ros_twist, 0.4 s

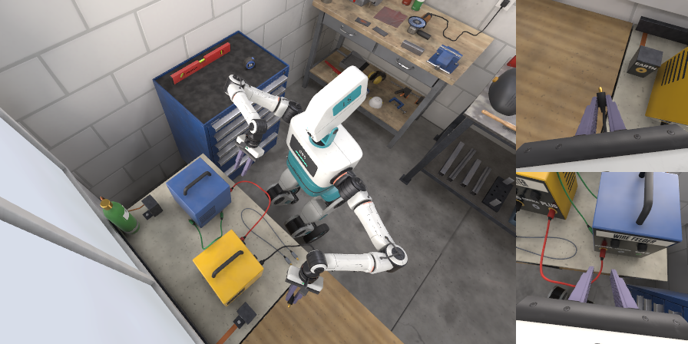R 410 -109 167, 39 11 -91, 27 -96 0, 39. L 485 477 109, 37 22 -90, 66 -75 9, 19. Base. Camera 695 472 1314, -27 -41 -87, -87 49 4

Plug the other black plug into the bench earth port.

right_twist: {linear: {x: 0.000, y: 0.000, z: 0.000}, angular: {x: 0.00, y: 0.00, z: 0.00}}
right_gripper: {position: 0.039}
left_twist: {linear: {x: 0.198, y: -0.118, z: -0.013}, angular: {x: -0.26, y: -0.17, z: -0.85}}
left_gripper: {position: 0.000}
cmd_vel: {linear: {x: 0.000, y: 0.000}, angular: {z: 0.000}}
